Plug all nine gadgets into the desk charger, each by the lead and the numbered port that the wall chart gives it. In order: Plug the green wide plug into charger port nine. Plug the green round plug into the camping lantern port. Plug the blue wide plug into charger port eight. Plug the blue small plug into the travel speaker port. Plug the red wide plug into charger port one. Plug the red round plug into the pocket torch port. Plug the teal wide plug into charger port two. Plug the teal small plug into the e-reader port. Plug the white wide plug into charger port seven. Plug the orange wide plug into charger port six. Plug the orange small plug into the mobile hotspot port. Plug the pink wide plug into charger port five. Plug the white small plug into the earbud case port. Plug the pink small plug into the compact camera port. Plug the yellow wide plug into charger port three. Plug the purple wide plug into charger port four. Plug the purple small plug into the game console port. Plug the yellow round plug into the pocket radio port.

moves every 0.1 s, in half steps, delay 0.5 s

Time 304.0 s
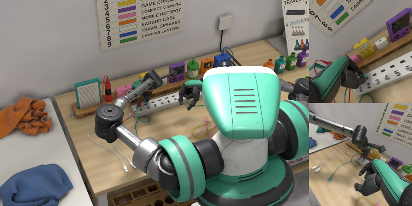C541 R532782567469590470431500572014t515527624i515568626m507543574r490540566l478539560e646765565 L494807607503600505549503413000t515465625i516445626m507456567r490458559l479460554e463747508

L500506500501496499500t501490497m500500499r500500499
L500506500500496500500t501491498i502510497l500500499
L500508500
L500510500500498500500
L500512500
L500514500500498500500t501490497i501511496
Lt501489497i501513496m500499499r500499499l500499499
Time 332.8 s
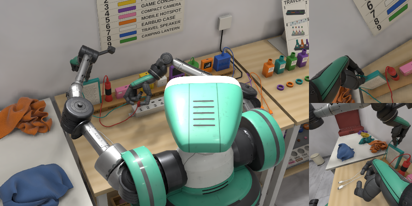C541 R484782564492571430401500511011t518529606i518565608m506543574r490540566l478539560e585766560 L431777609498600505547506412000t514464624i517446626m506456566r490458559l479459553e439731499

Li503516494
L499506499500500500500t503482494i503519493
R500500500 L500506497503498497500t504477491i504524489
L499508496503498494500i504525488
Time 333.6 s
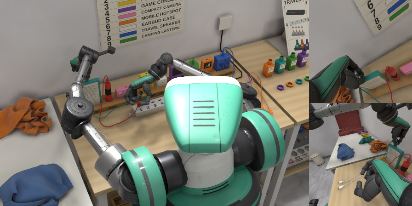C541 R484782564492571430401500511011t518529606i518565608m506543574r490540566l478539560e585766560 L431777609498600506548506412000t515463624i517446626m506455563r490457556l478458551e439731499

L500516500499496501500
hold
hold
hold
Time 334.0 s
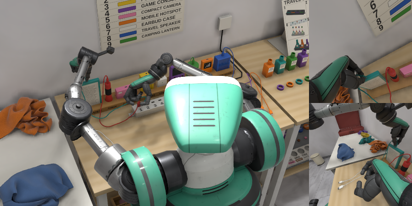C541 R484782564492571430401500511011t518529606i518565608m506543574r490540566l478539560e585766560 L431777609500600508550507414000t514463624i516446626m506455563r490457556l478458551e438731498

Lt506474488i506529485
L500516500497498500500t506473488i506530485
L500518500
L500520500t506472488
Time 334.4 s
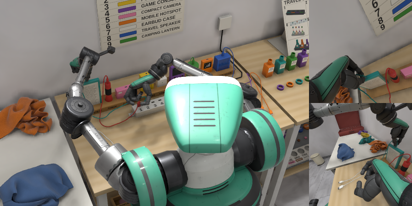C541 R484782564492571430401500511011t518529606i518565608m506543574r490540566l478539560e585766560 L431778609500600508553507416000t514462624i516446626m506455563r490457556l478458551e439730498

L499524499
L499526499
L499528499
L499524501
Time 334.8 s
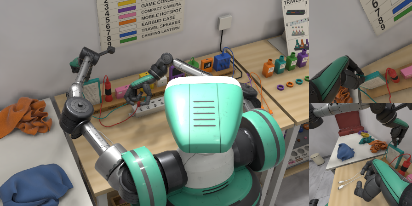C541 R484782564492571430401500511011t518529606i518565608m506543574r490540566l478539560e585766560 L431778609500600508554507416000t514462624i516446626m506455563r490457556l478458551e439730498

hold
hold
hold
L499512499t504479492i504524490
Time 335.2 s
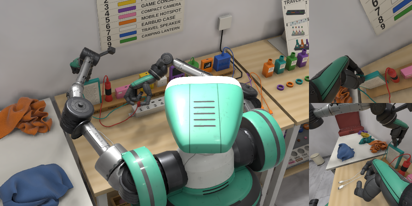C541 R484782564492571430401500511011t518529606i518565608m506543574r490540566l478539560e585766560 L431779609500600508554507416000t515462624i516446626m506455563r490457556l478458551e439730498

L499502499t501493498i501508497
L499502501t500501500i500499500
L500500500t500501500
L499494499t500501500i500498500
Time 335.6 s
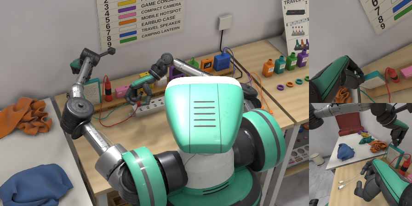C541 R484782564492571430401500511011t518529606i518565608m506543574r490540566l478539560e585766560 L431779609500600508554507416000t515462624i516446626m506455563r490457556l478458551e439730499

L499484499t500502500
L500472500t500505499i499494499m500500502r500501501l500501501
L501466499t501509500i499490499m500499504r500501502l500502504
L500464500t501507500i499492499m500501505r500503504l500501503
